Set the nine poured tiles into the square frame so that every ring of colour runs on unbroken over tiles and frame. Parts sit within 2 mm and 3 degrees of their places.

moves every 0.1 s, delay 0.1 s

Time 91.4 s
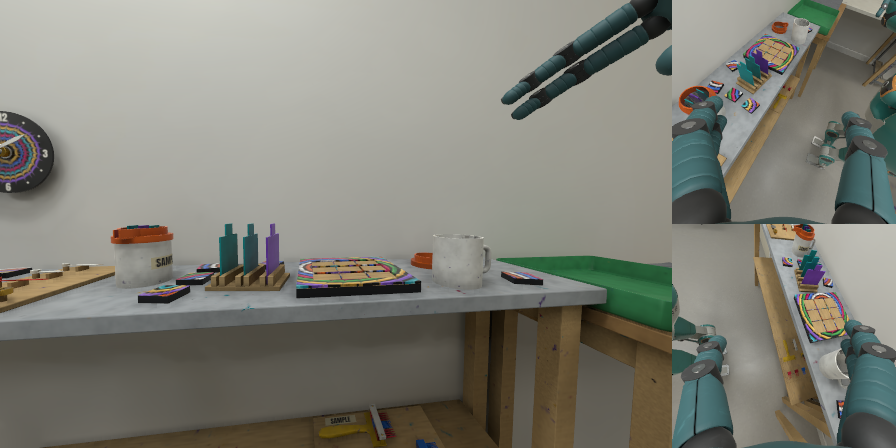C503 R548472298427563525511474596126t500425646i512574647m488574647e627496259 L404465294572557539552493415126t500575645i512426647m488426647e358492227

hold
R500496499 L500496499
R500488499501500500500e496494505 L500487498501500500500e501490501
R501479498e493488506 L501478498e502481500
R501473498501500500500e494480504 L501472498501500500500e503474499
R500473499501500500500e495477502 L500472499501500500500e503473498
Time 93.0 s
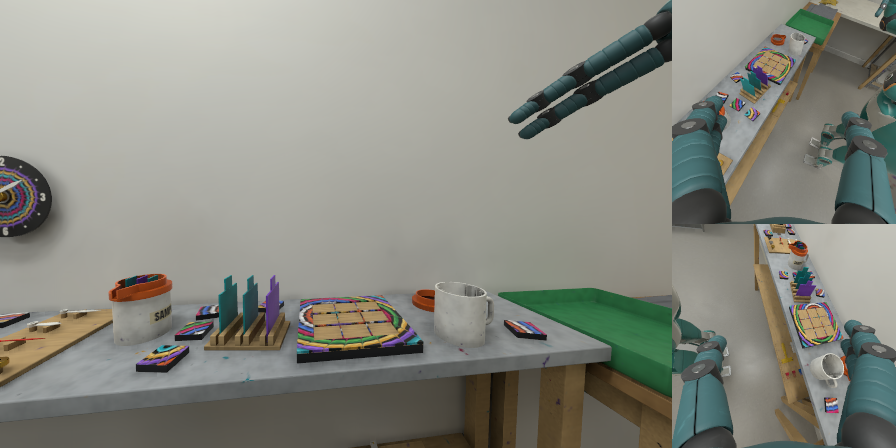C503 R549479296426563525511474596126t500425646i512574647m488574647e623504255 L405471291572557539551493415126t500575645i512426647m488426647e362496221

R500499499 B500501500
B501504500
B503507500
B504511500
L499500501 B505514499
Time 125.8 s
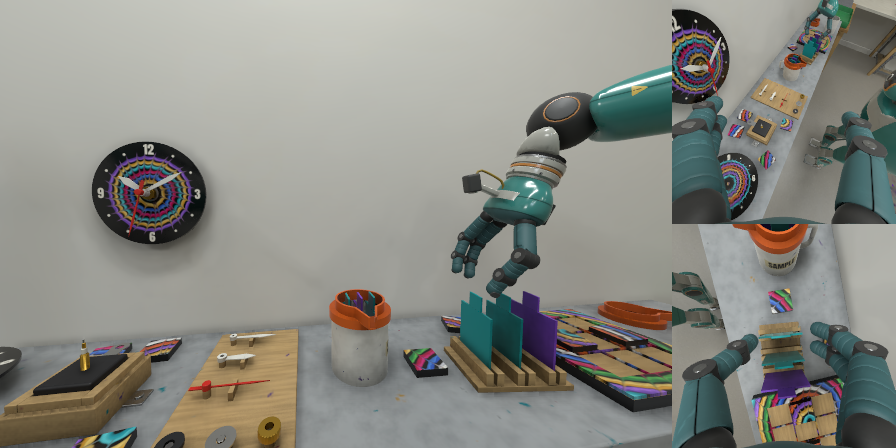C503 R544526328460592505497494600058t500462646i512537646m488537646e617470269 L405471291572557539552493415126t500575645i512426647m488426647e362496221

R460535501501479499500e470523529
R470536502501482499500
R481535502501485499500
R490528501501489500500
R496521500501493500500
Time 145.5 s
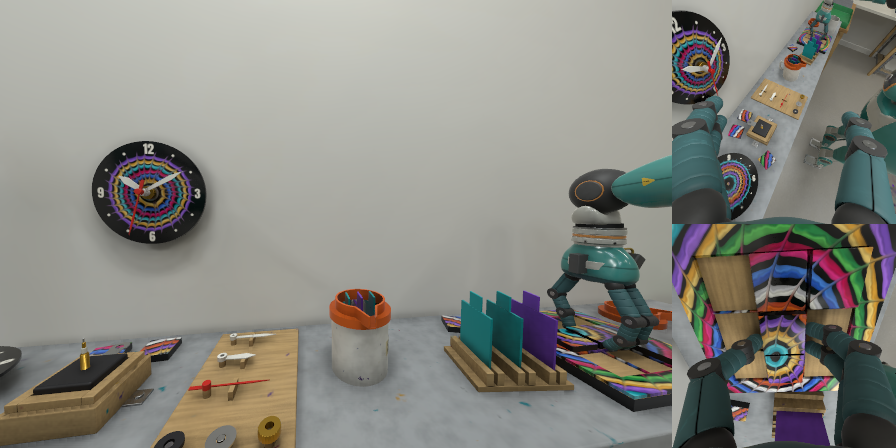C503 R602552339500600500516500401046t500468645i512531647m488531646e619482267 L405471291572557539551493415126t500575645i512426647m488426647e361495221

Rt500497500
Rt500497500
R500499500t500497500i500503500m500503500
R500493500
R497485499
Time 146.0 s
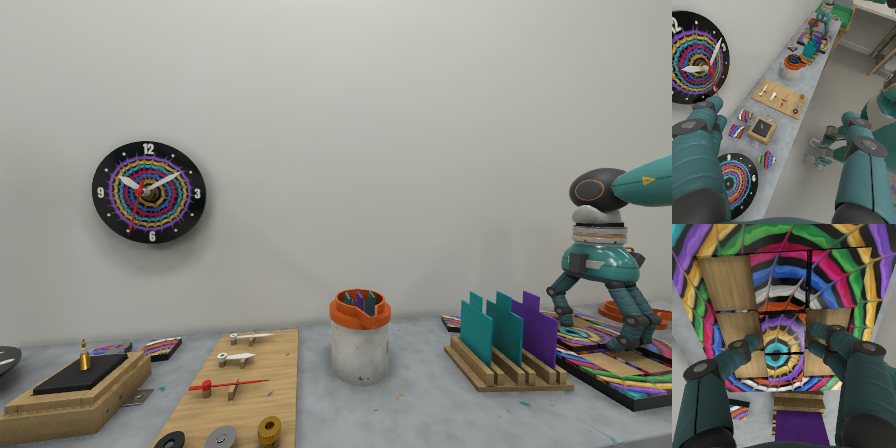C503 R602551339500600500516500401055t500463645i512535646m488535646e619481267 L405471291572557539551493415126t500575645i512426647m488426647e361495221

R487477495500503501500
R476471491500507501500
R465468488500512501500
R457467485500516502500
R454470483499519503500e498486502
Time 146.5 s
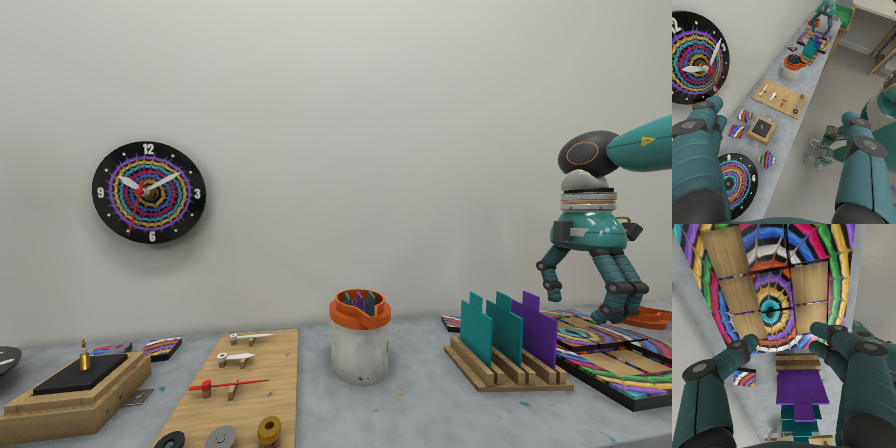C503 R590536335499600501503501400056t500463645i512536646m488536646e620476265 L405471291572557539551493415126t500575645i512426647m488426647e361495221

R453474483499520503500
R451479482500521503500
R449482482500521503500
R447485481500519502500
R446488481500517502500
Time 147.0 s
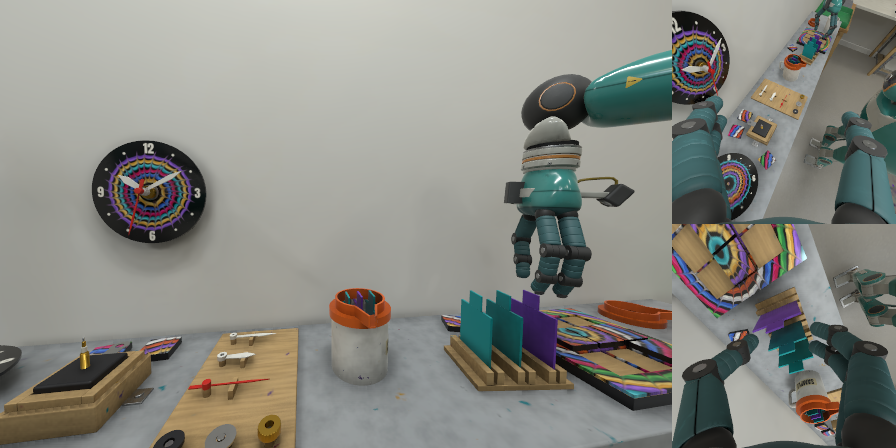C503 R563523325495600502465500406056t500463645i512536646m488536646e618471268 L405470291572557539551493415126t500575645i512426647m488426647e361495221

R445491481500512502500
R446493481500508501500
R451496483
R458498486
R469499489
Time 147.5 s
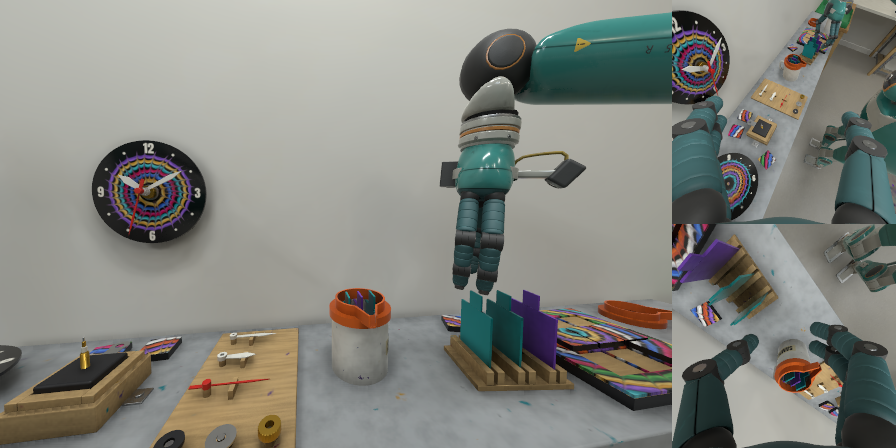C503 R534519315494600504451500413056t500463645i512536646m488536646e606472280 L405471291572557539551493415126t500575645i512426647m488426647e361495221

R479500492
R489500496
hold
hold
hold
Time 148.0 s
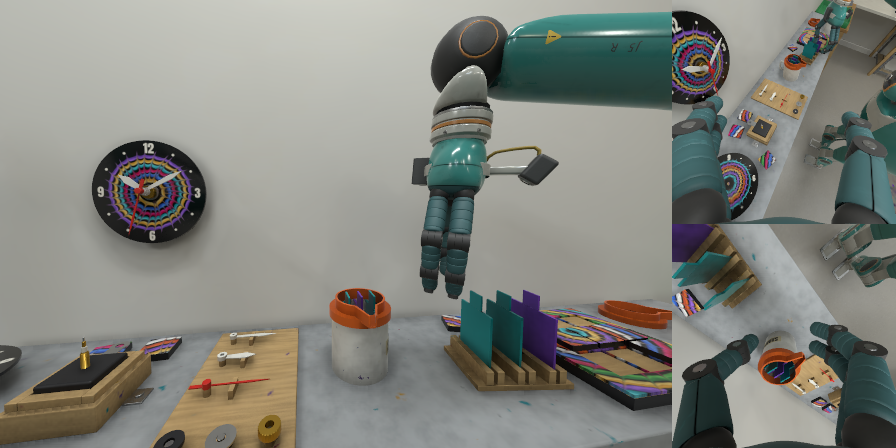C503 R526519312494600503451500413056t500463645i512536646m488536646e599473285 L405471291572557539552493415126t500575645i512426647m488426647e361495221

B501501500
B502506500
B504512500
B506518499
B509524499
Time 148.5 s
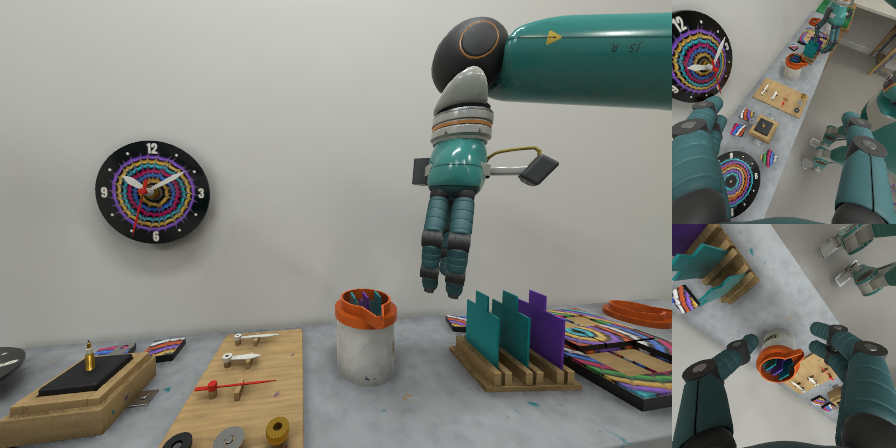C503 R526519312494600503451500413056t500463645i512536646m488536646e600473285 L405470291572557539552493415126t500575645i512426647m488426647e362495221

B511528499
B511531500
B512533500
R499500499 B512534499
B512534499
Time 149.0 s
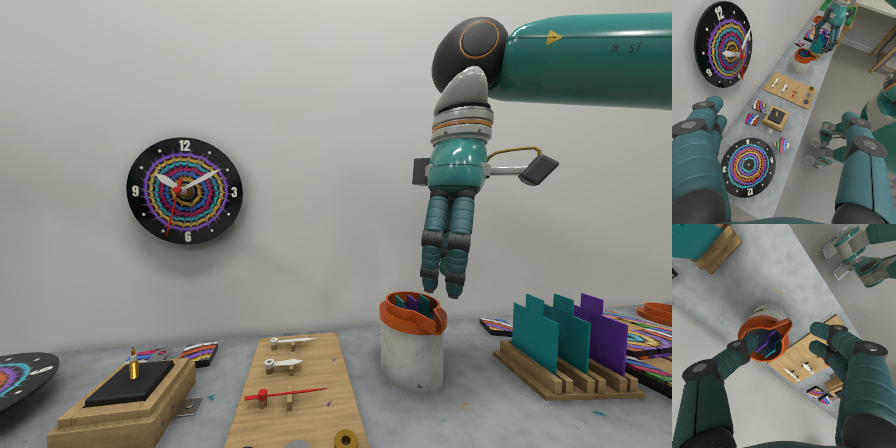C503 R526519312494600503451500413056t500463645i512536646m488536646e601473284 L405471291572557539552493415126t500575645i512426647m488426647e363495221

B512532499
B511529499
B509525499
B507521500
B505515500
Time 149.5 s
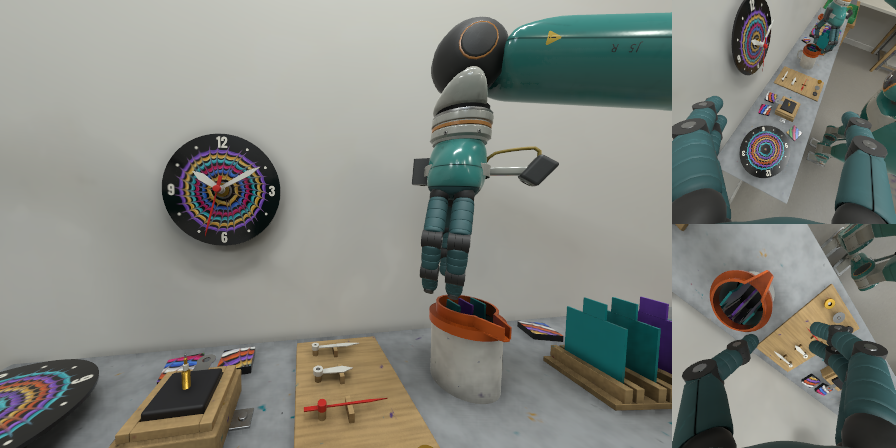C503 R526519312494600503451500413056t500463645i512536646m488536646e601473284 L405471291572557539551493415126t500575645i512426647m488426647e363495221

B503509500
hold
hold
hold
hold
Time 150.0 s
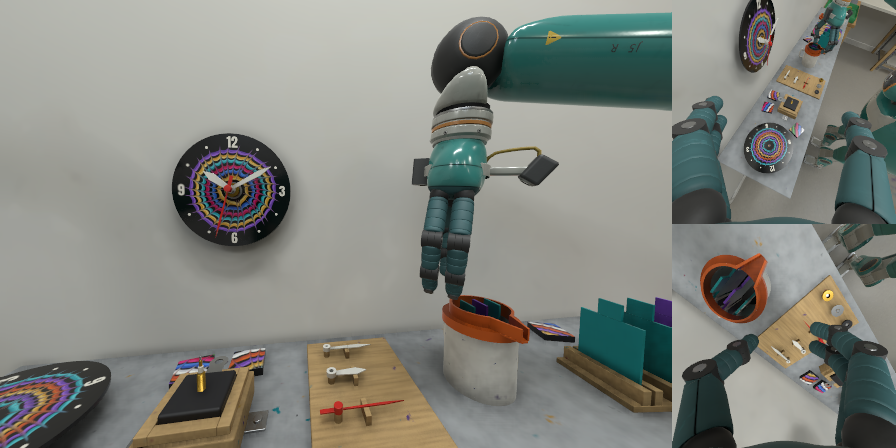C503 R526519312494600503451500413056t500463645i512536646m488536646e599473285 L405470291572557539551493415126t500575645i512426647m488426647e361495221

hold
R486495497500502500500
R472491494500504500500
R457495493500507501500
R445503493501510501500
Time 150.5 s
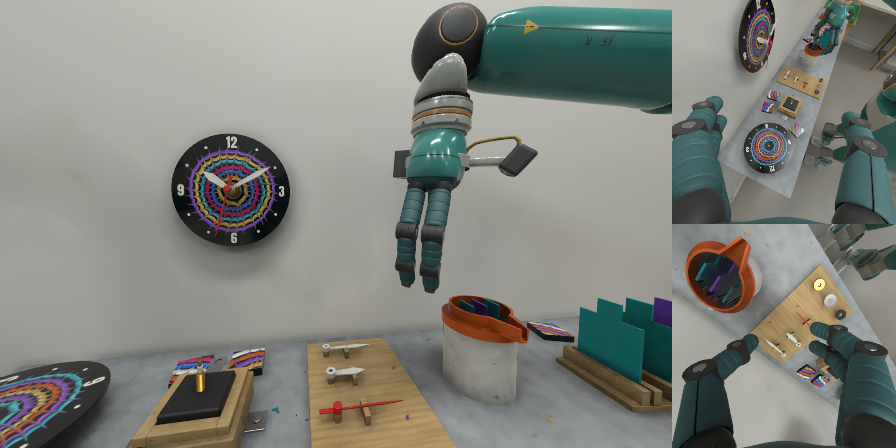C503 R518516310494600504447500415056t500463645i512536646m488536646e594472288 L405470291572557539551493415126t500575645i512426647m488426647e361495221

R441509495501512501500
R441512498501513501500
R442514500501515502500
R443515502502516502500
R443517505502516502500
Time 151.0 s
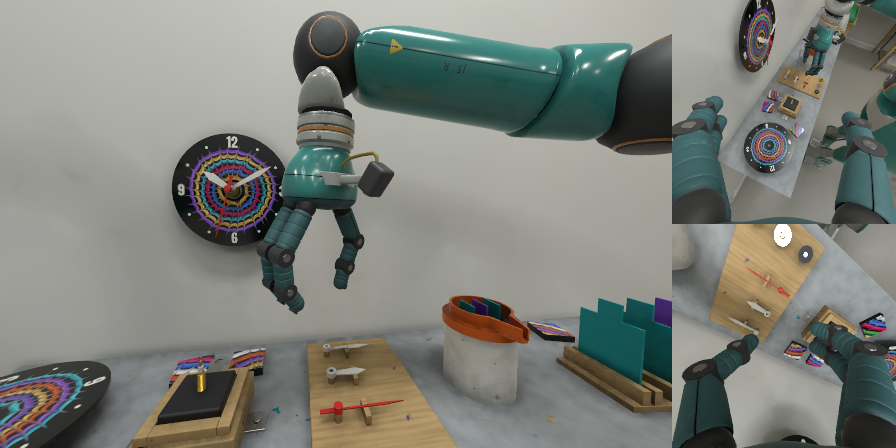C503 R486522309494600507427500431056t500463645i512536646m488536646e566475297 L405471291572557539552493415126t500575645i512426647m488426647e361495221

R444518507502515502500
R445520509502515501500
R445521512501514501500
R447523514501512501500
R451526515502510501500
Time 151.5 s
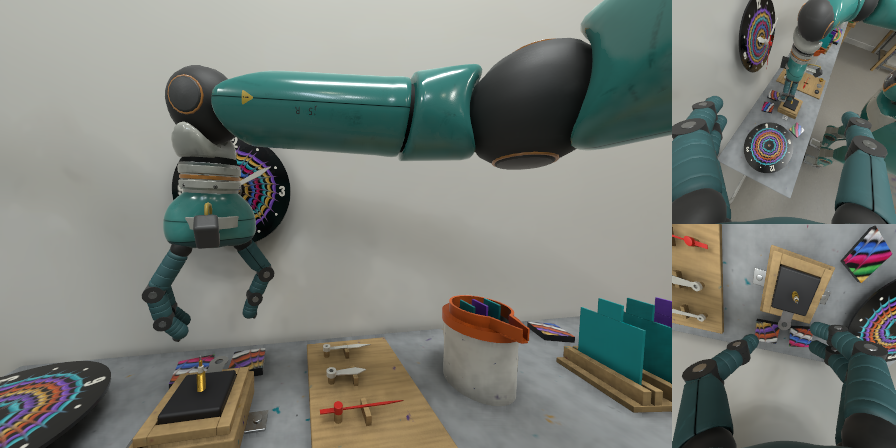C503 R455533313495599510411500455056t500463645i512536646m488536646e535479295 L405471291572557539552493415126t500575645i512426647m488426647e361495221

R465529515502507502500
R482529514501504501500
R497525513501502501500
R505518512
R506510507
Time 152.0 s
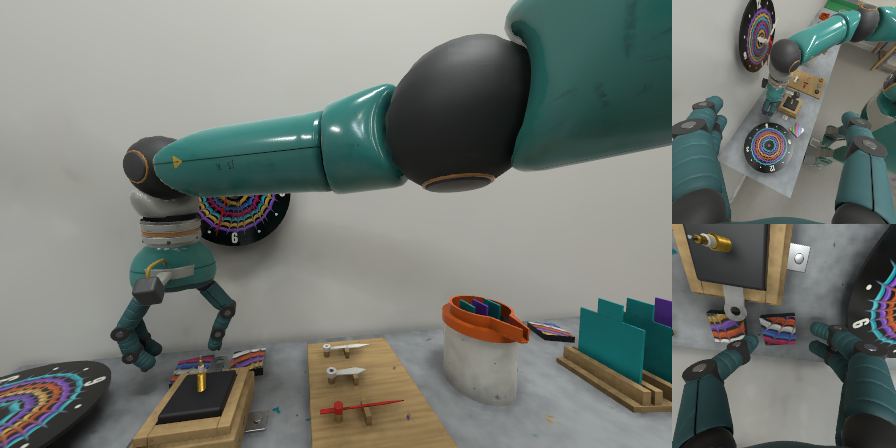C503 R443548321495599513407500464056t500463645i512536646m488536646e515485287 L405471291572557539552493415126t500575645i512426647m488426647e361495221

R502504502
hold
hold
hold
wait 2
R501507499500499500500
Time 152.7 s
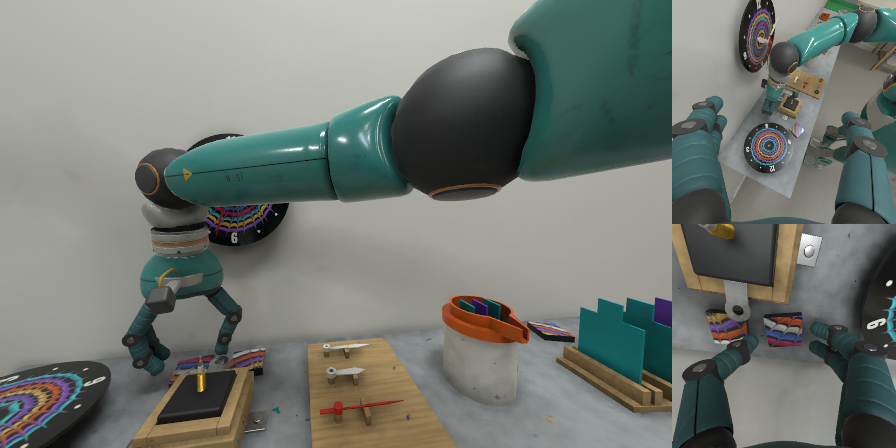C503 R443549322495599513407500464056t500463645i512536646m488536646e516486287 L405471291572557539551493415126t500575645i512426647m488426647e361495221

R502515499
R501515500500499500500
R500510500t500504500i500496500m500496500
R500505500t500512500i500488500m500488500
R500502500t500512500i500488500
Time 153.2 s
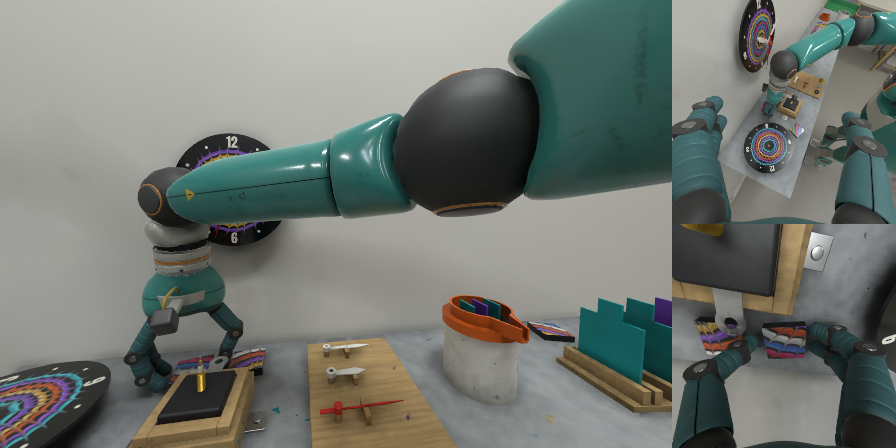C503 R444555321495599513407500462053t500464645i512535647m488535646e517489287 L405471291572557539551493415126t500575645i512426647m488426647e361495221

Rt500501500i500499500m500499500
Rt500502499i500499500m500500499
Ri500499499
Rt500505499i500497499m500496500
R500500500
R500494500i500496500
R499485498
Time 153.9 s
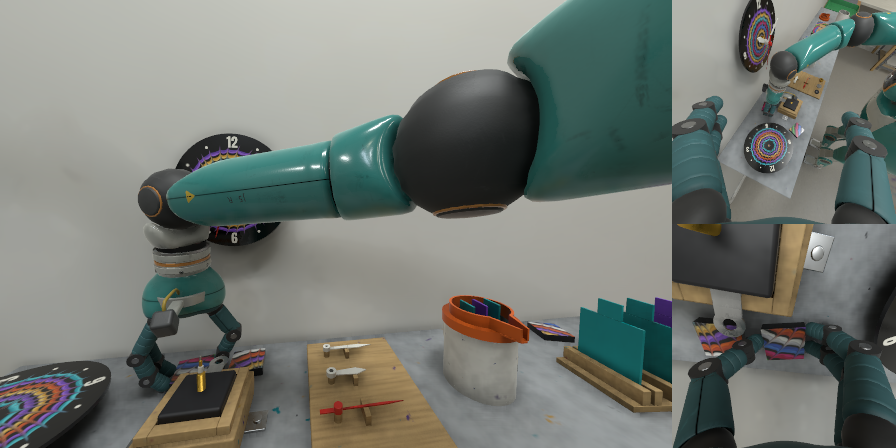C503 R444555321495599513407500462044t500469645i512531646m488530647e517489287 L405471291572557539551493415126t500575645i512426647m488426647e361495221

R496474492500499500500
R496467485500497500500
R515465484500493500500
R536469485499489500500t500503499i500497499m500498499
R550475487499485500500t500501501i500497500m500497500
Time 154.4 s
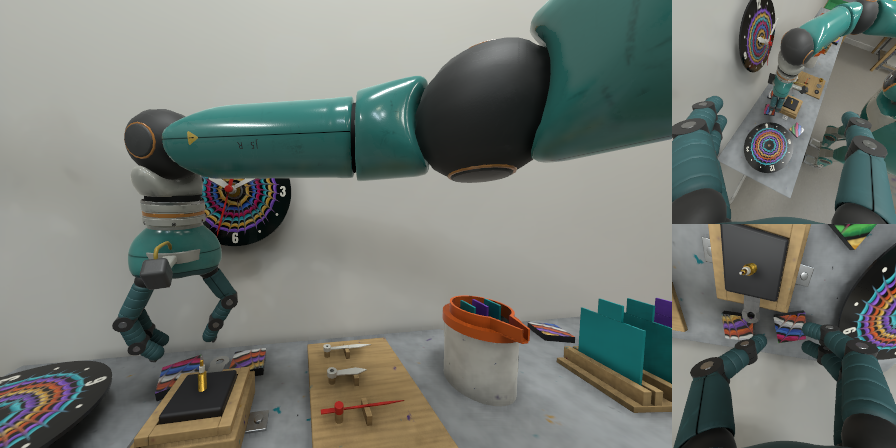C503 R448539315494599513411500455038t500472645i512527647m488527647e522482291 L405471291572557539551493415126t500575645i512426647m488426647e362495221

R555480487499482499500t500501500i500499500m500499500
R541488490500486499500t500502500i500498500m500498500
R518496495t500501500i500499500m500500501
Rt500503500i500498500m500498500
Rt500501500i500498500m500498500
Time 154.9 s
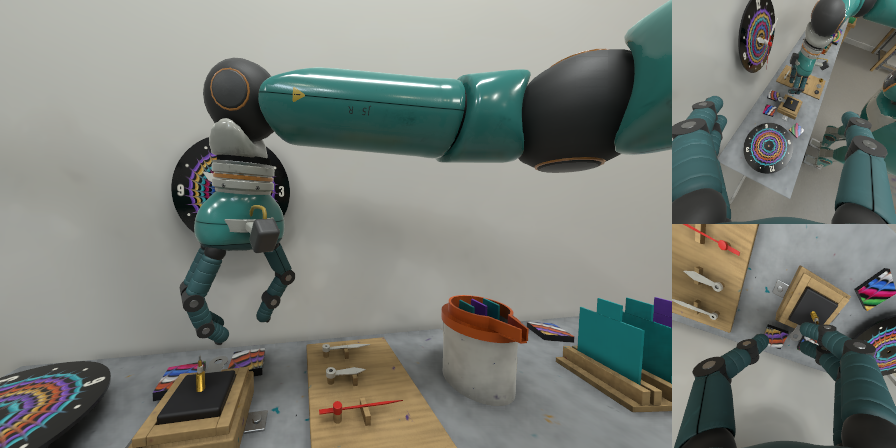C503 R467532310491599512422500437034t500474645i512525646m488526647e546479297 L405471291572557539551493415126t500575645i512426647m488426647e361495221

Rt500502500m500497499
Rt500500501m500498500
R495498498500502500500t500498500i500502500m500501500
R484494495500506501500t500494500i500506500m500506500
R472495498501512502500t500489500i500511500m500511500
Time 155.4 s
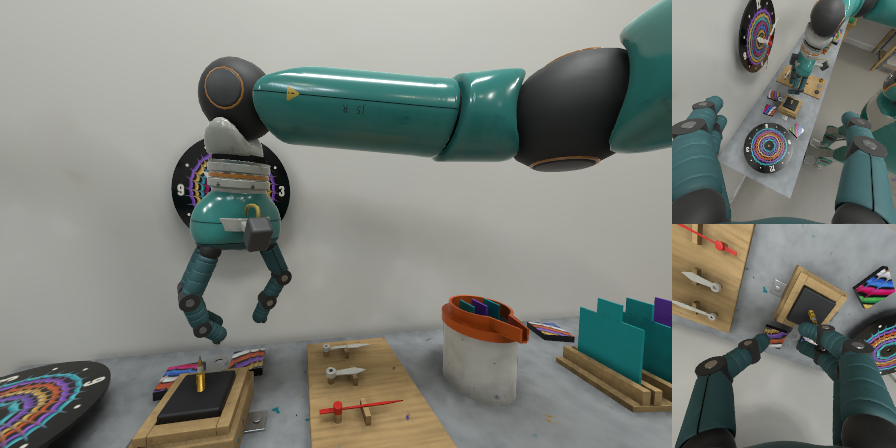C503 R465531310491599511420500439032t500475645i512524646m488524646e545479297 L405470291572557539551493415126t500575645i512426647m488426647e361495221

R462503508501517503500t500489500i500511500m500512500
R460513517501520503500
R464521524501522503500
R471526526502521503500
R481529522502517503500
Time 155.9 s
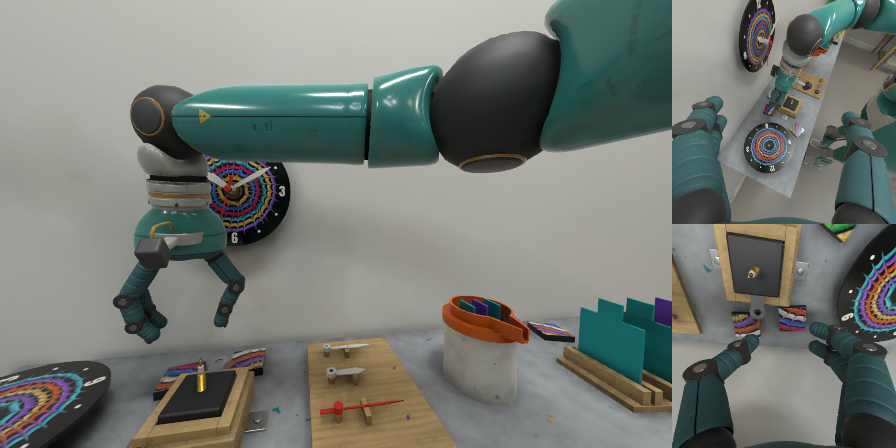C503 R445537318492598515404497471055t500463645i512536646m488536646e525480292 L405471291572557539552493415126t500575645i512426647m488426647e361495221

R488528515502513502500
R494523509502509501500
R498516504501505501500
R500508501501502501500
R500502500
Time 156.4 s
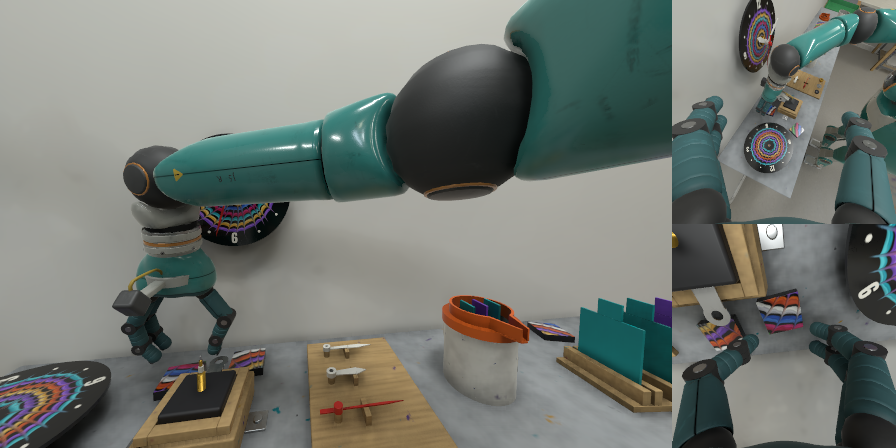C503 R441549323493598519401495489056t500463645i512536646m488536646e515486287 L405470291572557539552493415126t500575645i512426647m488426647e361495221

R500500500500500500500
hold
hold
R500499500
hold
hold
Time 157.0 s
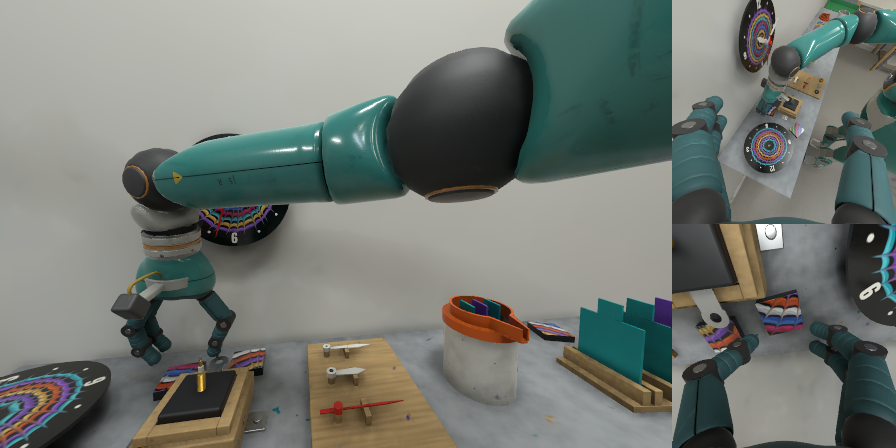C503 R441549323493598519401495489056t500463645i512536646m488536646e515486287 L405471291572557539551493415126t500575645i512426647m488426647e361495221

hold
R500508500
R500516501500499500500
R499515501
R500509501t500504500i500496500m500496500
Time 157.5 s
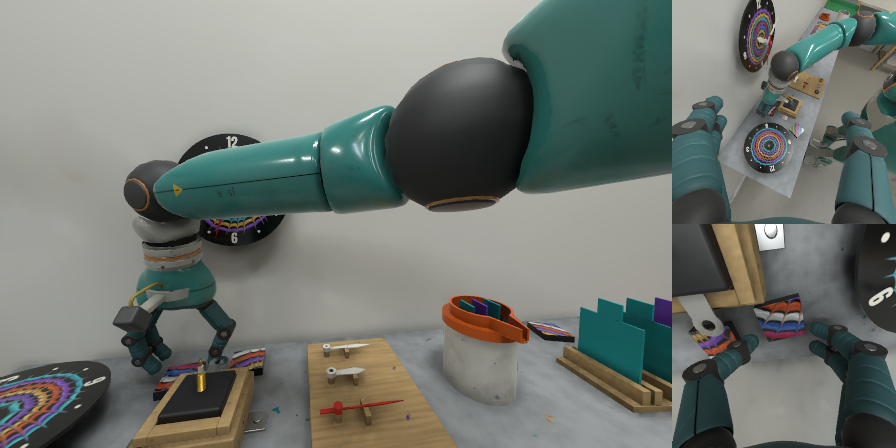C503 R440553323492598519401495488056t500463645i512536646m488536646e515488286 L405471291572557539551493415126t500575645i512426647m488426647e361495221

R500505499t500512500i500488500m500488500
R500503499t500512500m500488500
Rt500502500i500499500m500499500
Rt500501499i500499499m500502499
Rm500503500
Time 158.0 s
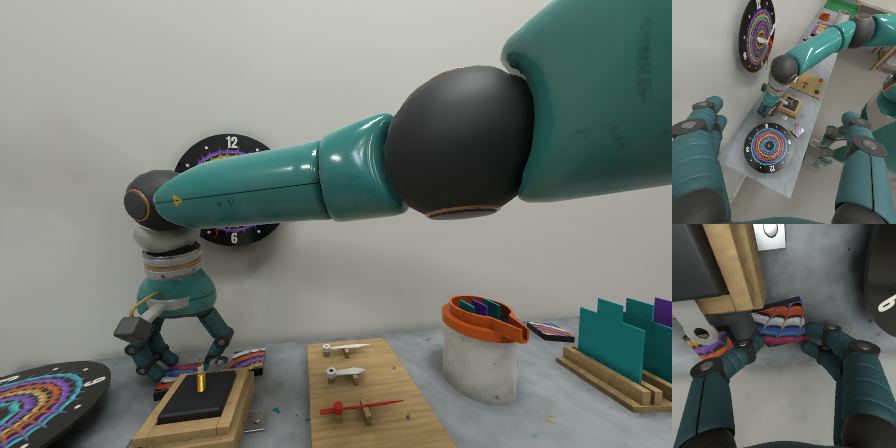C503 R440555323492598519401495488043t500469646i512531647m488528647e515490286 L405471291572557539551493415126t500575645i512426647m488426647e361495221

Rt500505499i500494499m500497499
R500499500m500497500
R500493500i500495500
R498485500
R487475498
R477467496500499500500i500494499
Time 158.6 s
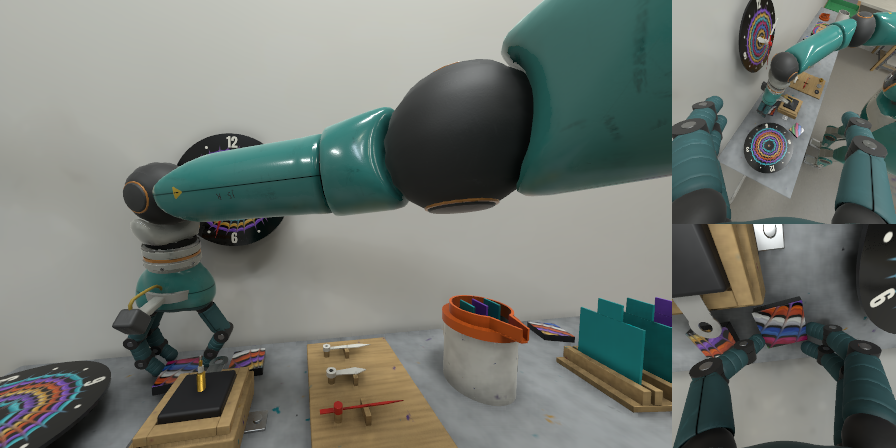C503 R440552323492598519401495488041t500471645i512531647m488527646e515488286 L405471291572557539551493415126t500575645i512426647m488426647e361495221

R481458493500497500500
R495456491500495500500
R514466490500493500500
R530479490500491500500
R539485489500489500500
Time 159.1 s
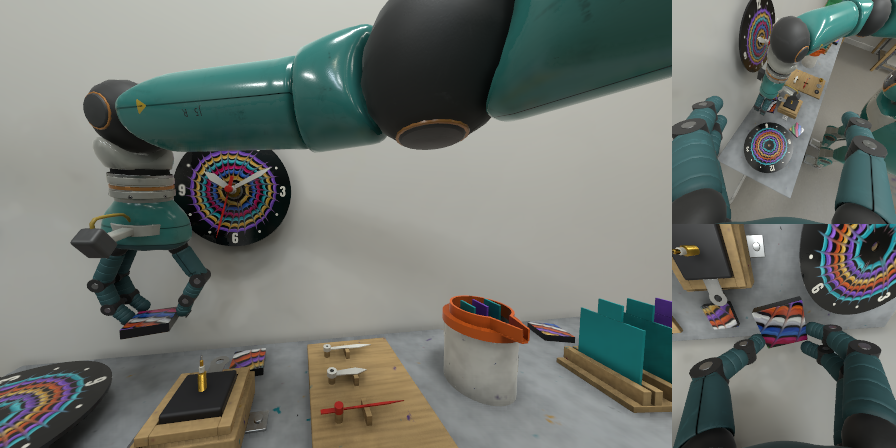C503 R436532319491598519402495481041t500471645i512531647m488527646e513477286 L405471291572557539551493415126t500575645i512426647m488426647e362495221

R547486487499485500500
R554487485499482499500
R559489486499480499500
R560491487499478500500
R559493488499476499500
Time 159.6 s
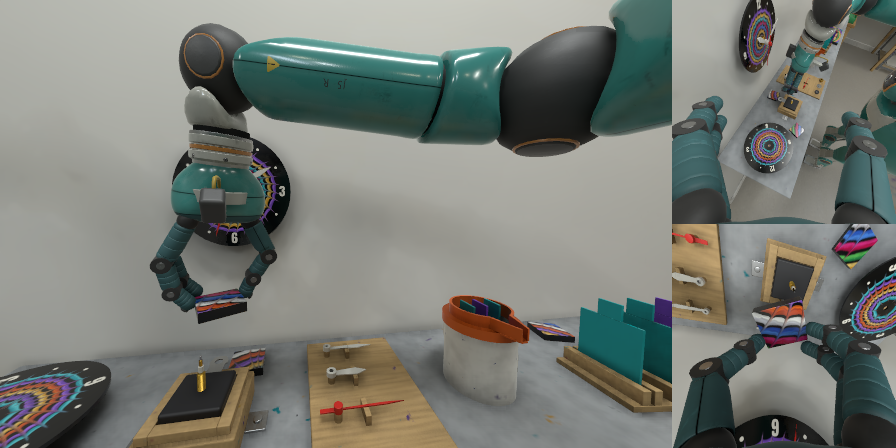C503 R462524312486598516412495453041t500471645i512531647m488527646e545476297 L405471291572557539551493415126t500575645i512426647m488426647e361495221

R557493489499475499500
R556494491499474499500
R557496492499473499500
R557497492499473499500
R555497493499473499500
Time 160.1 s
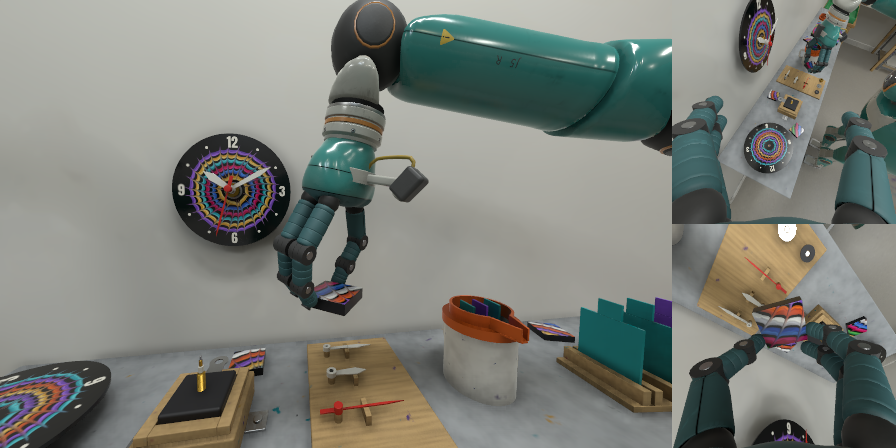C503 R494520306480598508444495417041t500471645i512531647m488527646e579476294 L405471291572557539551493415126t500575645i512426647m488426647e361495221

R554497495500473499500
R554497496500473499500
R554498496499472499500
R553499497499472500500
R553499498500472500500
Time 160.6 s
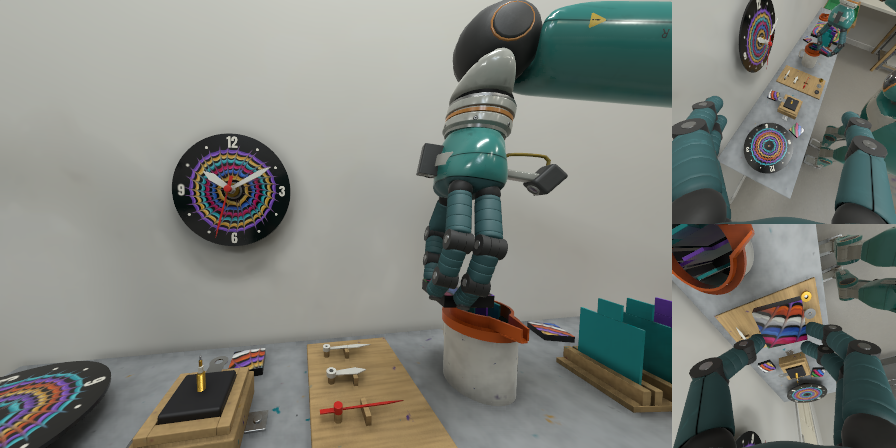C503 R524518303480598497492495400041t500471645i512531647m488527646e605475280 L405471291572557539551493415126t500575645i512426647m488426647e361495221

R553499498500472499500
R553500499500471499500
R553501500500472499500
R554501501500472499500
R555502502500472499500
